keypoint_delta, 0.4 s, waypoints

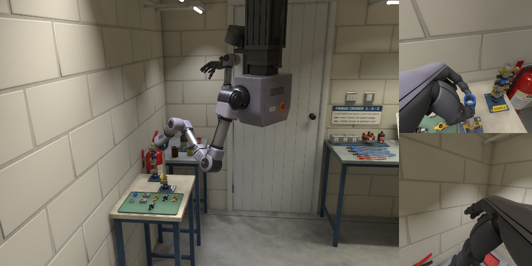R 39 222 2193, -67 74 0, -42 -38 82, 96, tips 15 -12 123, 26 105 124, 5 106 125, -16 106 122, -40 102 103. L -240 625 1813, 6 87 49, 99 -9 4, 10, tips 15 -29 124, 22 -63 125, 5 -45 62, -12 -43 55, -28 -40 51. Base. Camera 912, -1 28 96, 100 2 0

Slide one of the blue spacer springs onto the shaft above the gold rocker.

R500500500 L499619500490502499509500500t503484495i499515495m500500500r500501501l500500500 B500500500
